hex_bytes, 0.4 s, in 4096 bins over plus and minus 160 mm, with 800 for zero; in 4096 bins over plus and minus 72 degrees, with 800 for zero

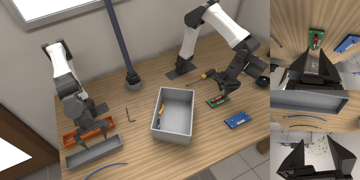R -245 612 291, 34 75 -56, 77 12 63, 75. L 345 683 547, -37 91 -16, 33 -3 -94, 34. Camera 744, -11 74 67, 99 15 0

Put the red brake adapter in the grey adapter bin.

8008008008008008000007CE8178377FD7F87E995B
